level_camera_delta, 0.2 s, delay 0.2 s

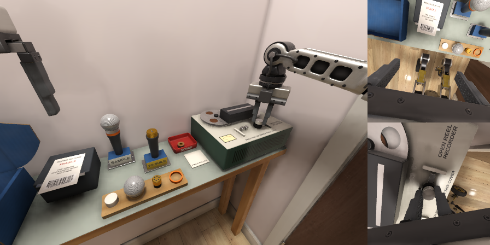R 269 240 438, 0 100 0, 81 0 -59, 24. L -255 85 172, 0 100 0, 92 0 39, 110. Base. Camera 1134, 0 50 87, 100 0 0

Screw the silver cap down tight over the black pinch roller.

R499499500501610500476 L500500500
